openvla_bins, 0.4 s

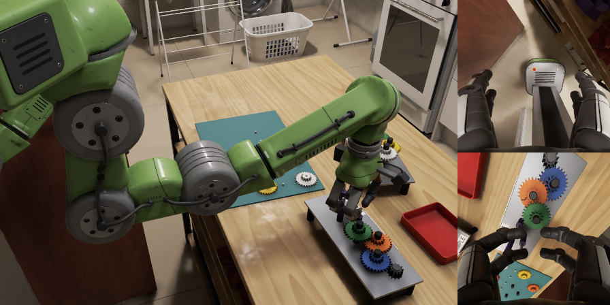R 251 113 879, 4 79 61, -67 47 -58, 19, tips 18 -18 130, 18 17 130, -18 17 129, -18 -17 129. L -341 -15 1123, 3 80 61, 90 24 -37, 126, tips 18 74 147, 18 -74 147, -18 -74 147, -18 74 147. Base. Camera 762, -4 -79 -61

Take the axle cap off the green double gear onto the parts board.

130 132 125 130 130 130 45 128 128 128 128 128 128 128 128 128 128 128 128 128 128 128 128 128 128 255 128 128 128 128 128 128 128 128 128 128 128 128 128 128 128
